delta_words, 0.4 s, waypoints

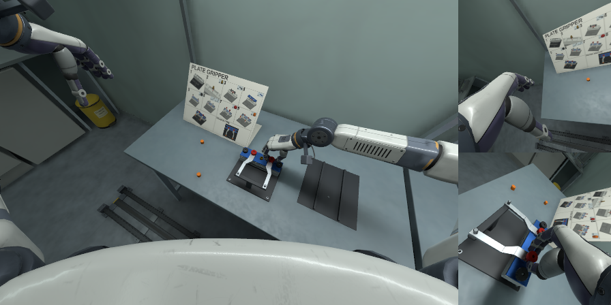R 179 533 344, 0 100 0, -90 1 43, 17, tips 14 31 124, 24 63 125, 7 63 125, -10 43 56, -22 42 51. L -331 215 354, 0 100 0, -1 0 -100, 96, tips 15 12 123, 21 -106 124, 4 -106 125, -13 -107 122, -28 -104 102. Camera 628, 0 82 58, 100 0 0

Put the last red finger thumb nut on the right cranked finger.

R right 1 down 1 cw 36 close 15t503514496i499493498m500492497r500500500l500500500 L right 0
